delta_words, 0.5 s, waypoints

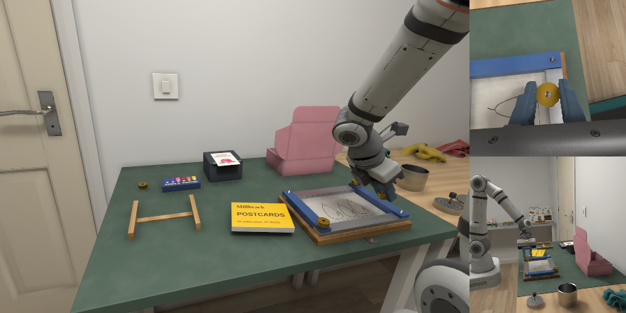R 385 277 520, 61 78 17, 27 1 -96, 25. Camera 376, 1 35 94, 100 -4 0

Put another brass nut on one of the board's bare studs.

R right 40 down 25 away 2 tipaway 0 close 25
